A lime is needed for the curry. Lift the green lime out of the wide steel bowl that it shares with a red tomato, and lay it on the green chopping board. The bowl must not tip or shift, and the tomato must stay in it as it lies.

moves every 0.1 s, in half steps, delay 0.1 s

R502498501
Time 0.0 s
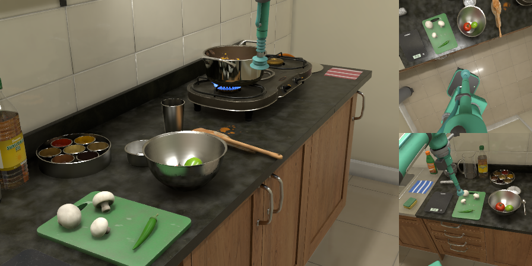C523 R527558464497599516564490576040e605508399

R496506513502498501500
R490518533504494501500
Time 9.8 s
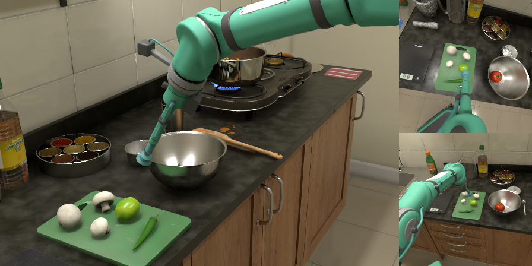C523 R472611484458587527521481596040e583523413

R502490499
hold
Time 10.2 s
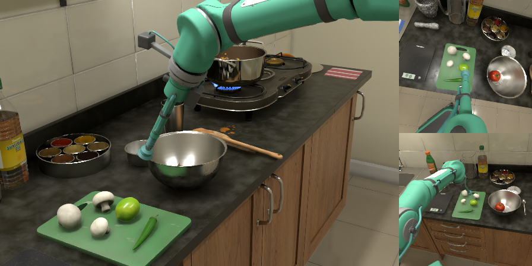C523 R473609484458587526520481596040e584522413

hold
R502498499
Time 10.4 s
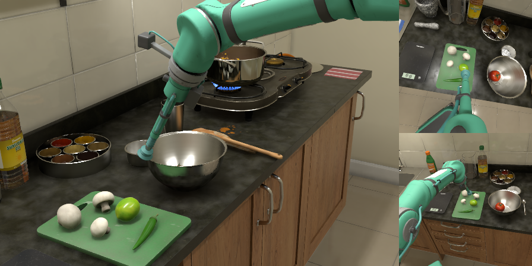C523 R472609484458587526520481596040e584522413

hold
R502496499
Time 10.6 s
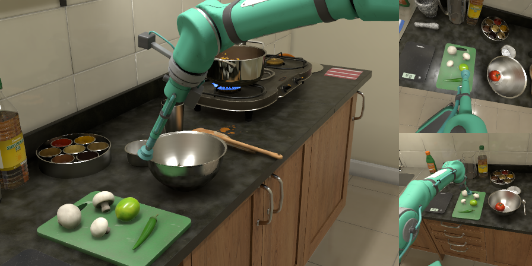C523 R473609483458587526520481596040e584522413

hold
hold
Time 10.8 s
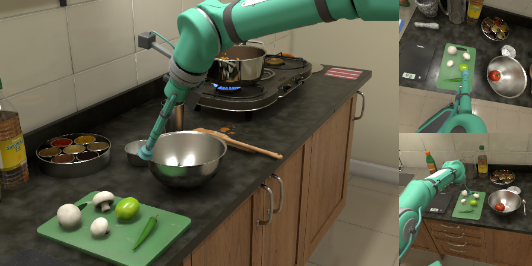C523 R473609483458587526520481596040e584522413

hold
hold
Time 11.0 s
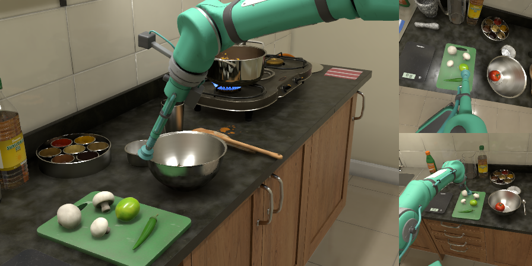C523 R473609483458587526520481596040e584522413

hold
hold
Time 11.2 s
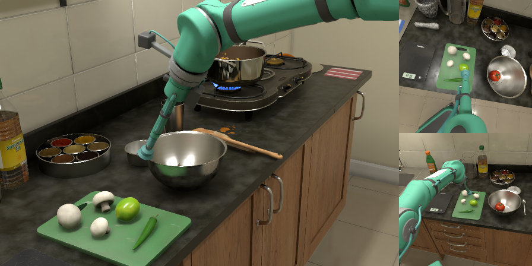C523 R473609483458587526520481596040e584522413

hold
hold
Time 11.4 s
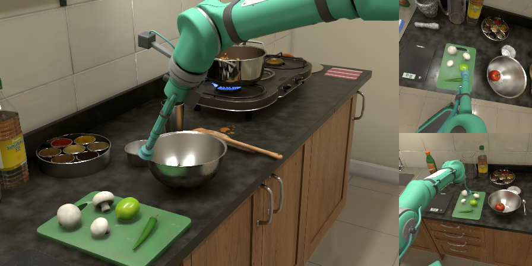C523 R473609483458587526520481596040e584522413

hold
hold
